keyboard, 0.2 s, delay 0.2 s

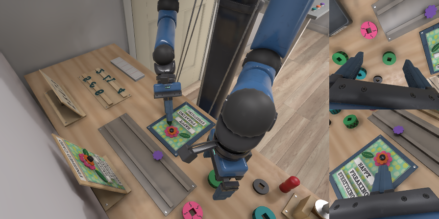R 32 521 429, 11 70 -71, -99 0 -15, 0. L 132 437 188, 0 100 -1, -6 0 100, 94. Camera 556, 2 74 67, 100 -3 0

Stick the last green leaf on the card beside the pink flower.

R> f6 s1
